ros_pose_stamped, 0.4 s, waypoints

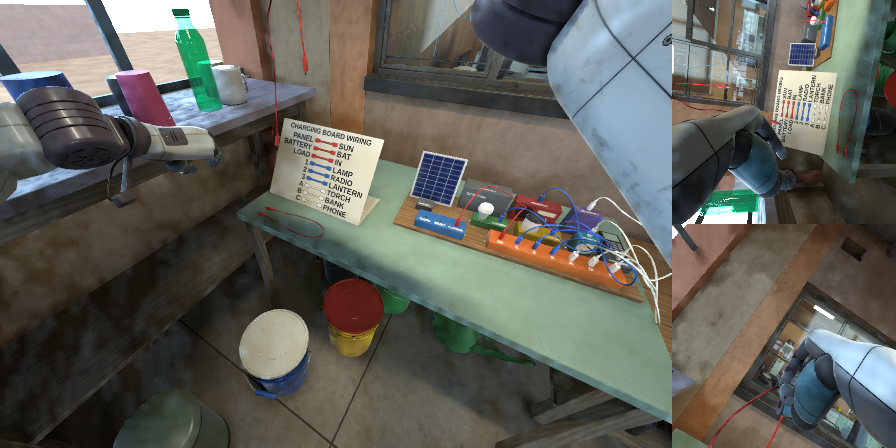R 915 207 644, 68 -25 -69, 65 -23 72, 0, tips 23 47 134, 28 63 136, 9 55 80. L 715 403 305, 61 39 -69, -63 76 -13, 12, tips 22 -35 153, 23 -81 155, 8 -54 93. Base. Camera 230 12 584, 75 10 -66, 14 -99 0
right_pose: {position: {x: 0.9148, y: 0.2073, z: 0.6436}, orientation: {x: 0.753, y: 0.529, z: 0.222, w: 0.322}}
right_gripper: {position: 0.0000}
right_thumb: {thumb_x: 0.0234, thumb_y: 0.0472, thumb_z: 0.1339}
right_index: {index_x: 0.0284, index_y: 0.0634, index_z: 0.1356}
right_middle: {middle_x: 0.0088, middle_y: 0.0554, middle_z: 0.0797}
left_pose: {position: {x: 0.7146, y: 0.4029, z: 0.3055}, orientation: {x: -0.336, y: 0.856, z: 0.075, w: 0.387}}
left_gripper: {position: 0.0115}
left_thumb: {thumb_x: 0.0216, thumb_y: -0.0354, thumb_z: 0.1531}
left_index: {index_x: 0.0231, index_y: -0.0805, index_z: 0.1546}
left_middle: {middle_x: 0.0083, middle_y: -0.0540, middle_z: 0.0930}
base: {forward: 0.0000, left: 0.0000, turn_left: 0.000}

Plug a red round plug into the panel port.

right_pose: {position: {x: 0.9148, y: 0.2073, z: 0.6438}, orientation: {x: 0.753, y: 0.529, z: 0.223, w: 0.322}}
right_thumb: {thumb_x: 0.0245, thumb_y: 0.0518, thumb_z: 0.1318}
right_index: {index_x: 0.0287, index_y: 0.0592, index_z: 0.1333}
right_middle: {middle_x: 0.0088, middle_y: 0.0552, middle_z: 0.0803}
left_pose: {position: {x: 0.7145, y: 0.4027, z: 0.3056}, orientation: {x: -0.336, y: 0.856, z: 0.075, w: 0.387}}
left_gripper: {position: 0.0114}
left_index: {index_x: 0.0236, index_y: -0.0811, index_z: 0.1546}
left_middle: {middle_x: 0.0080, middle_y: -0.0543, middle_z: 0.0927}
base: {forward: 0.0001, left: 0.0001, turn_left: 0.000}
